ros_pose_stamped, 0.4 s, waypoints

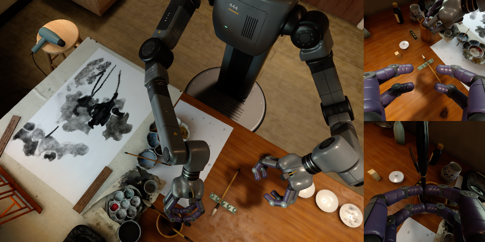R 845 193 933, 69 24 -69, 53 -81 25, 2, tips 22 -11 156, 22 10 156, -22 7 157, -22 -7 157. L 611 374 1022, 49 -34 -80, -56 -83 1, 45, tips 22 32 156, 22 -32 156, -22 -32 156, -22 32 156. Camera 885 224 1943, -32 -21 -92, -55 83 0
right_pose: {position: {x: 0.8449, y: 0.1932, z: 0.9334}, orientation: {x: 0.864, y: 0.310, z: 0.396, w: 0.002}}
right_gripper: {position: 0.0020}
right_thumb: {thumb_x: 0.0221, thumb_y: -0.0112, thumb_z: 0.1556}
right_index: {index_x: 0.0221, index_y: 0.0100, index_z: 0.1558}
right_middle: {middle_x: -0.0221, middle_y: 0.0074, middle_z: 0.1567}
right_ring: {ring_x: -0.0221, ring_y: -0.0074, ring_z: 0.1567}
left_pose: {position: {x: 0.6115, y: 0.3738, z: 1.0220}, orientation: {x: 0.908, y: -0.278, z: 0.299, w: 0.094}}
left_gripper: {position: 0.0447}
left_thumb: {thumb_x: 0.0221, thumb_y: 0.0323, thumb_z: 0.1562}
left_index: {index_x: 0.0221, index_y: -0.0316, index_z: 0.1562}
left_middle: {middle_x: -0.0221, middle_y: -0.0316, middle_z: 0.1563}
left_ring: {ring_x: -0.0221, ring_y: 0.0315, ring_z: 0.1565}

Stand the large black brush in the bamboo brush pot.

right_pose: {position: {x: 0.8457, y: 0.1892, z: 0.9087}, orientation: {x: 0.864, y: 0.310, z: 0.396, w: 0.002}}
right_gripper: {position: 0.0000}
right_thumb: {thumb_x: 0.0221, thumb_y: -0.0097, thumb_z: 0.1551}
right_index: {index_x: 0.0221, index_y: 0.0086, index_z: 0.1553}
right_middle: {middle_x: -0.0221, middle_y: 0.0054, middle_z: 0.1562}
right_ring: {ring_x: -0.0221, ring_y: -0.0054, ring_z: 0.1562}
left_pose: {position: {x: 0.6113, y: 0.3738, z: 1.0222}, orientation: {x: 0.908, y: -0.278, z: 0.299, w: 0.094}}
left_gripper: {position: 0.0449}
left_thumb: {thumb_x: 0.0221, thumb_y: 0.0321, thumb_z: 0.1569}
left_index: {index_x: 0.0221, index_y: -0.0317, index_z: 0.1561}
left_middle: {middle_x: -0.0221, middle_y: -0.0317, middle_z: 0.1562}
left_ring: {ring_x: -0.0221, ring_y: 0.0316, ring_z: 0.1564}
